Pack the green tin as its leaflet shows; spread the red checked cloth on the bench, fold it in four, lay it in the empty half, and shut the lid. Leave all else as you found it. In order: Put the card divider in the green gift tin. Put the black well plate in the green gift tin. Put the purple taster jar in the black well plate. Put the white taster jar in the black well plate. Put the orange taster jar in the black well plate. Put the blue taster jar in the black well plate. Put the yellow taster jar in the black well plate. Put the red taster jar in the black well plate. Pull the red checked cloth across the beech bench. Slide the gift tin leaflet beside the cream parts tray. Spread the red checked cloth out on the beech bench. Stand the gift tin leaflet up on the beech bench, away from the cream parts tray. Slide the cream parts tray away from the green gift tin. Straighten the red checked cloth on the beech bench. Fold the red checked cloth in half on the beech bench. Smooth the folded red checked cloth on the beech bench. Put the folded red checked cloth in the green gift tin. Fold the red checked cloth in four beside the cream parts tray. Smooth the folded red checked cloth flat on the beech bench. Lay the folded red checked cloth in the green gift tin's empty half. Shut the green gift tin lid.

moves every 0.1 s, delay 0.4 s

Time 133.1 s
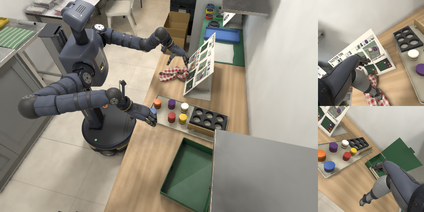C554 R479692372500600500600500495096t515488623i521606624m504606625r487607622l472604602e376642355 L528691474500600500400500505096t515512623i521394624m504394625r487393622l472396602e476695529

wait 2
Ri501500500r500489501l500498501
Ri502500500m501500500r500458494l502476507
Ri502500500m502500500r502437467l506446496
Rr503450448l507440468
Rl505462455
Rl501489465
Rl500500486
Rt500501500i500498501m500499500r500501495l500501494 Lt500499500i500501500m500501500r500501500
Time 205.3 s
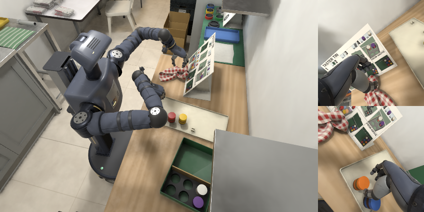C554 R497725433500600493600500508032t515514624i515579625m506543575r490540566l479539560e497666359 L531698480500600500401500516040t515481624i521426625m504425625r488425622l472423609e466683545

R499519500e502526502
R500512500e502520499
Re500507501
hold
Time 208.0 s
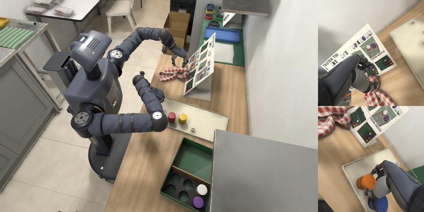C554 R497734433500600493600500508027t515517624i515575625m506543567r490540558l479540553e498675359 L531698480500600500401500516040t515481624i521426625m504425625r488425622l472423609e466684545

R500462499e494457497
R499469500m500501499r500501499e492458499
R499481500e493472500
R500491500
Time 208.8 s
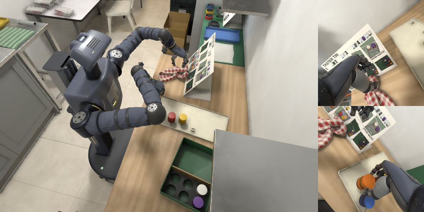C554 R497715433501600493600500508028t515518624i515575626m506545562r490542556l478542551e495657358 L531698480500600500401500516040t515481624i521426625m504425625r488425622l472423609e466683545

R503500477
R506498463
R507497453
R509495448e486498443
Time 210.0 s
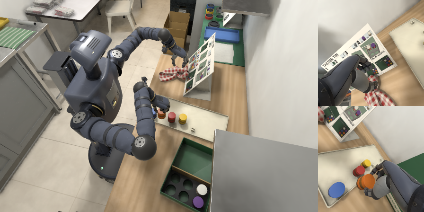C554 R504712397500600493600500508028t515517624i515575626m506545562r490543556l478542551e483658317 L531698480500600500401500516040t515481624i521426625m504425625r488425622l472423609e466683545

R512498448500501499500e456512466
R512499448
R512500449
R513500449
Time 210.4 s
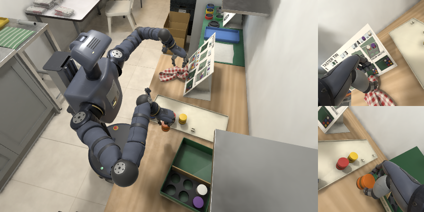C554 R509710375500600493600500508028t516517625i515575626m506545562r490543556l478542551e467662297 L531698480500600500401500516040t515481624i521426625m504425625r488425622l472423609e466683545

R513501448
R512501448
R512501448
R512501449
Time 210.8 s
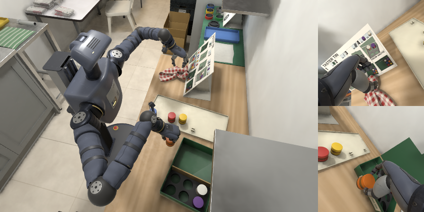C554 R515709353501600493600499507028t516517625i515575626m506545562r490543556l478542551e449667284 L531698480500600500401500516040t515481624i521426625m504425625r488425622l472423609e466683545

R512501449e479504495
R512501449e484501497
R512501449
R512502449
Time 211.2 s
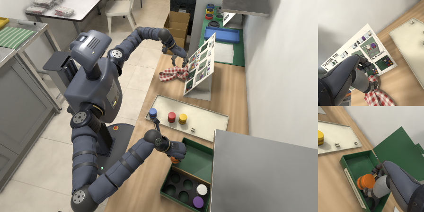C554 R520710330501600493600500507028t516517625i515575626m506545562r490543556l478542551e435672279 L531698480500600500401500516040t515481624i521426625m504425625r488425622l472423609e466683545

R511506453
R508517468
R504528484
R501529495
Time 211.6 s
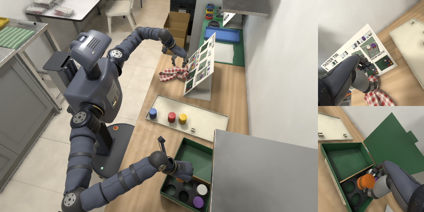C554 R525711308501600493600500507028t516517625i515575626m506545562r490543556l478542551e428674277 L531698480500600500401500516040t515481624i521426625m504425625r488425622l472423609e466683545

R500523499
R500513500
hold
hold
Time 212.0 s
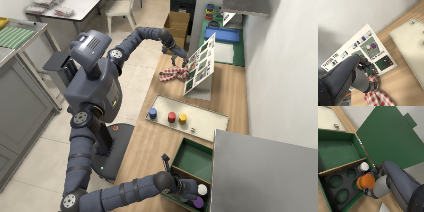C554 R529718294501600493600500507028t516517625i515575626m506545562r490543556l478542551e427676277 L531698480500600500401500516040t515481624i521426625m504425625r488425622l472423609e466683545

hold
hold
R500504500
R500509500500500501500
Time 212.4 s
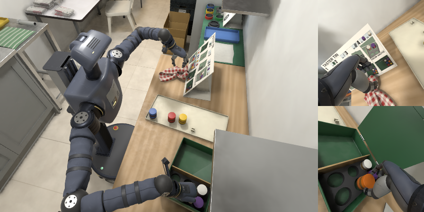C554 R529724294501600493600499507028t516517625i515575626m506545562r490543556l478542551e426677277 L531698480500600500401500516040t515481624i521426625m504425625r488425622l472423609e466683545

R500514500
R500516500
R500516500
R500515500
R500509501
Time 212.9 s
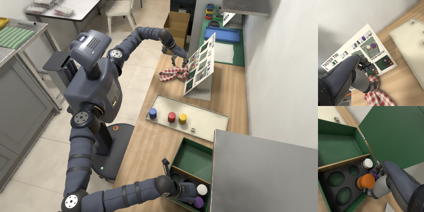C554 R529727293500600493600500507028t516517625i515575626m506545562r490543556l478542551e427678277 L531698480500600500401500516040t515481624i521426625m504425625r488425622l472423609e466683545

hold
hold
hold
Rt500506499i500494499
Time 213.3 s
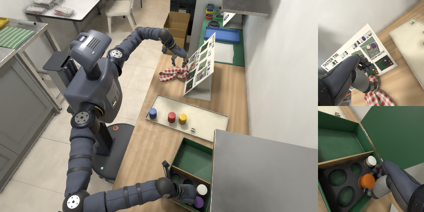C554 R529733293500600493600500507028t516517625i515575626m506545562r490543556l478542551e427679277 L531698480500600500401500516040t515481624i521426625m504425625r488425622l472423609e466683545

Rt499500500i500499500
Rt500498500i500501500
Rt500497500i500503500
Rt500497500i500504500
hold
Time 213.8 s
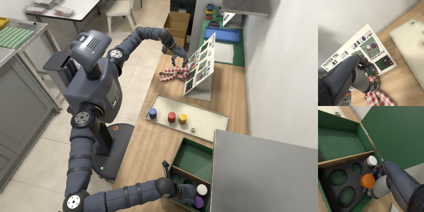C554 R529734294500600493600500507028t516517625i515576626m506545562r490543556l478542551e427679277 L531698480500600500401500516040t515481624i521426625m504425625r488425622l472423609e466683545

Rt500499500m500499505r500500503l501498502
Rm500499506r500498506l500498505
Rm500500506r500499504l500499504
Rm500500506r500497504l500499503
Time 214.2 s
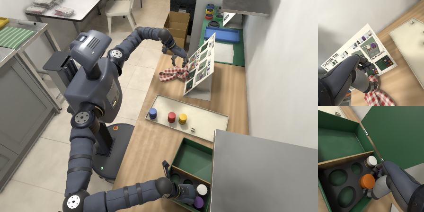C554 R529733294500600493600500507034t515514625i515579626m506545562r490543556l478542551e427679277 L531698480500600500401500516040t515481624i521426625m504425625r488425622l472423609e466683545

R500495500t500501500m500499505r500498504l500500502
R500485500m500499504
R499473503l501500502
R497464508m500500501r500501502l501499502e499490501
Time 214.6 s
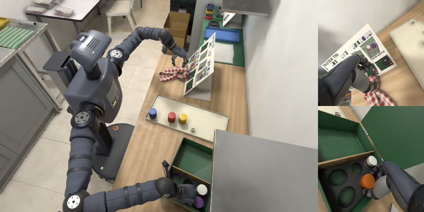C554 R529733294500600493600500507034t515513625i515580626m506545569r490542561l478540555e427679277 L531698480500600500401500516040t515481624i521426625m504425625r488425622l472423609e466683545

R493468519l500500502
R488482536l500500502
R485494547
R484498550
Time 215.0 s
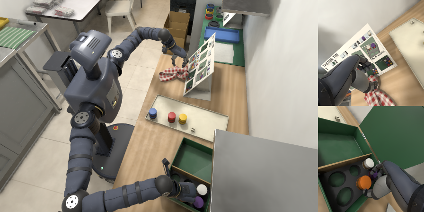C554 R529726294500600493600500507033t515514625i515580626m506543574r490540565l479539558e427678277 L531698480500600500401500516040t515481624i521426625m504425625r488425622l472423609e466683545

R483499550
R483500551
R484500551e517495503
R484500550e523492506
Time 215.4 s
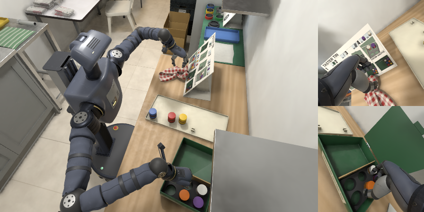C554 R524718310501600493600500507033t515514625i515580626m506543574r490541566l479539560e426676277 L531698480500600500401500516040t515481624i521426625m504425625r488425622l472423609e466683545

R484499550e526491507
R484500550
R484500550
R484499551
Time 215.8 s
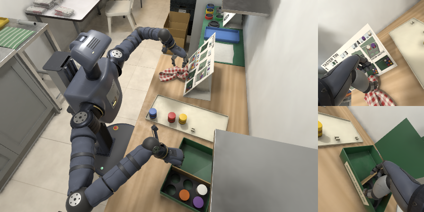C554 R516718332501600493600500507033t515514625i515580626m506543574r490541566l479539560e432675278 L531698480500600500401500516040t515481624i521426625m504425625r488425622l472423609e466683545

R483499551
R483499550
R484500550
R484500550e549487540
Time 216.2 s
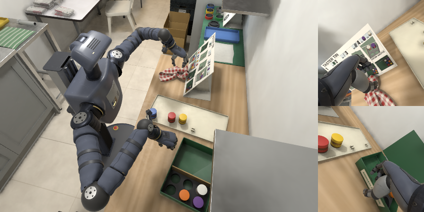C554 R509718353501600493600500507033t515514625i515580626m506543574r490541566l479539560e444671282 L531698480500600500401500516040t515481624i521426625m504425625r488425622l472423609e466684545

R484500550e547486546
R483499550
R483499551
R484499551
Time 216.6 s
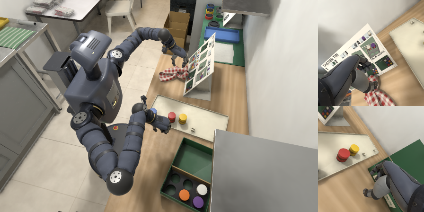C554 R502718375501600493600500507033t515514625i515580626m506543574r490541566l479539560e465668293 L531698480500600500401500516040t515481624i521426625m504425625r488425622l472423609e466684545

R484503548
R485507545e522498557
R488513534e515502545
R494518519
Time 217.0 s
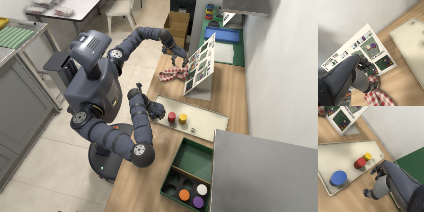C554 R495718396500600493600500507033t515514625i515580626m506543574r490541566l479539560e484663315 L531698480500600500401500516040t515481624i521426625m504425625r488425622l472423609e466683545

R498517506
hold
hold
hold
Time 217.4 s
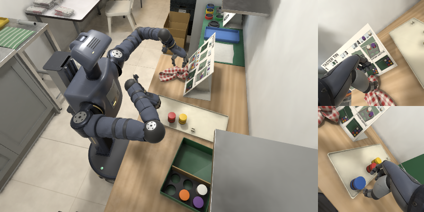C554 R490722413500600493600500507033t515514625i515580626m506543574r490541566l479539560e494662339 L531698480500600500401500516040t515481624i521426625m504425625r488425622l472423609e466683545

hold
R500509500t500496500i500503500
R500517500
R500521500
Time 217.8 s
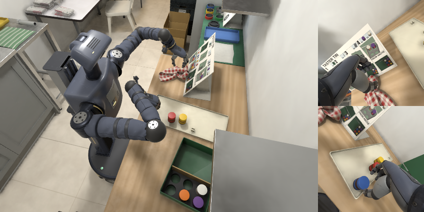C554 R489725414500600493600500507033t515514625i515580626m506543574r490541566l479539560e495665342 L531698480500600500401500516040t515481624i521426625m504425625r488425622l472423609e466683545

R500519500
R499512500
hold
hold
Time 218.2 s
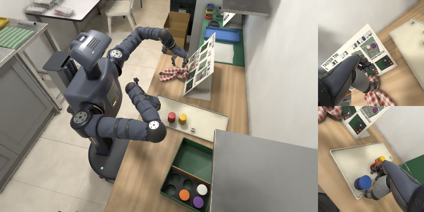C554 R489730414500600493600500507037t515511625i515583626m506543574r490541566l479539560e495667342 L531698480500600500401500516040t515481624i521426625m504425625r488425622l472423609e466683545

hold
Rt500505500i500496500
hold
Rt500505500i500496500
Rt500504500i500495500
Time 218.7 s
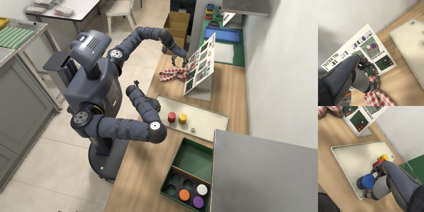C554 R489734414500600493600500507038t515510625i515583626m506543574r490541566l479539560e496670343 L531698480500600500401500516040t515481624i521426625m504425625r488425622l472423609e466683545

Rt500504500i500495500
Rt500504500i500494500
Rt500501500i500497500
Rt500505499i500493499m500500499r500500499l500500499
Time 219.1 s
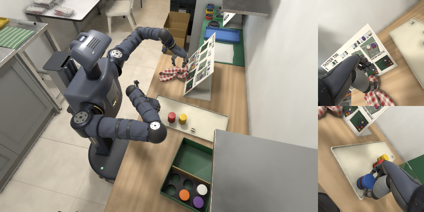C554 R489734414500600493600500507031t515515625i515579626m506543574r490541566l479539560e496670343 L531698480500600500401500516040t515481624i521426625m504425625r488425622l472423609e466683545

Rt500510498i501490498m500500497r500500497l501500497
Rt500512498i501488498
Rt501514498i502487498m500500497r500500497l501501497
Rt501513498m500500497r500500497l501500497
Rm500500497r500500497l500500498
Ri501488498m500500497r500500497l500500498
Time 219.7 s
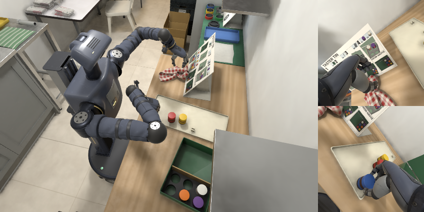C554 R489734414500600493600500507027t515517624i515575625m506544572r490541564l479539558e496670343 L531698480500600500401500516040t515481624i521426625m504425625r488425622l472423609e466683545

hold
Rm500500497r500500497l500501498
R500495500
R500486500m500500497r500501498l500501498
R500475500e497482497
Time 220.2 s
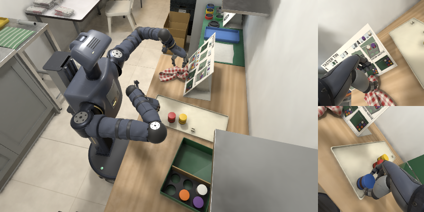C554 R489734414500600493600500507027t515517624i515575626m506544567r490540560l479539554e496670343 L531698480500600500401500516040t515481624i521426625m504425625r488425622l472423609e466683545

R500464500e495473494
R500462500m500501499r499501499l500501499e491463496
R500469500e491467496
R500481500e494481497
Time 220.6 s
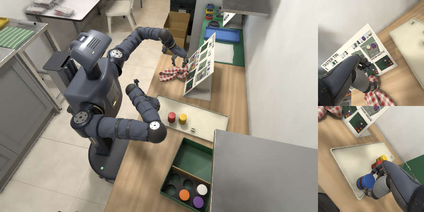C554 R489730414500600493600500507027t515517624i515575626m506544564r491541558l479541552e496669342 L531698480500600500401500516040t515481624i521426625m504425625r488425622l472423609e466683545

R500492500r500501499
hold
hold
hold
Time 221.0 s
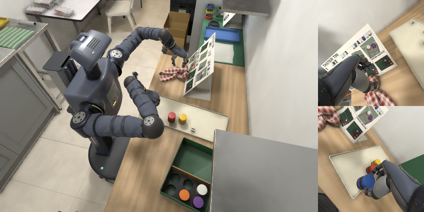C554 R489716414501600493600500507027t515517624i515575626m506545563r490542557l478542551e492656341 L531698480500600500401500516040t515481624i521426625m504425625r488425622l472423609e466683545

R504498491
R511497481
R518496468
R523495460
R525494456
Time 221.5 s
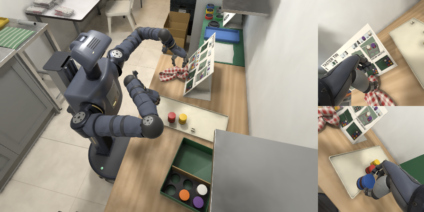C554 R490715414500600493600500507027t515517624i515575626m506545563r490543556l478542551e492654341 L531698480500600500401500516040t515481624i521426625m504425625r488425622l472423609e466683545

R525494455
R524494455e467505450
R524495454500500499500
R523495454
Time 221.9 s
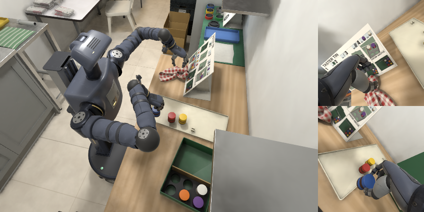C554 R497713402500600493600500507027t515517624i515575626m506545563r490543556l478542551e487656324 L531698480500600500401500516040t515481624i521426625m504425625r488425622l472423609e466683545

R522496453
R521497453
R521498453
R520498453
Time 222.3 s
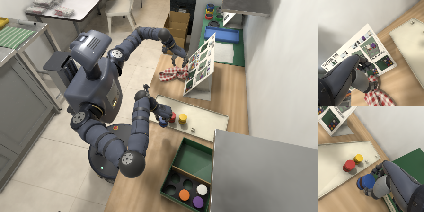C554 R507711383501600493600500507027t515517624i515575626m506545563r490543556l478542551e473659303 L531698480500600500401500516040t515481624i521426625m504425625r488425622l472423609e466683545

R518499452e469508482
R517500451e470507484
R517500451499500499500e473507487
R516501451e477508490
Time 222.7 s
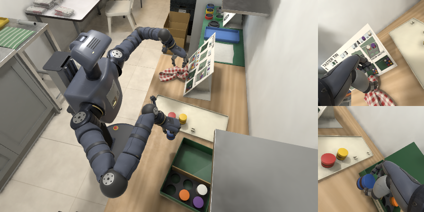C554 R517710363501600493600500507027t515517624i515575626m506545563r490543556l478542551e458665290 L531698480500600500401500516040t515481624i521426625m504425625r488425622l472423609e466683545

R516501451e480507492
R516501451e482506493
R515502451e486506495
R515503452e491506497
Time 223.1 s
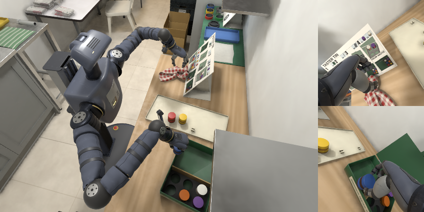C554 R524710342501600493600500507027t515517624i515575626m506545563r490543556l478542551e446669283 L531698480500600500401500516040t515481624i521426625m504425625r488425622l472423609e466683545

R514507456e494505498
R510518471e494504498
R505527486e498507499
R501528496e498507499
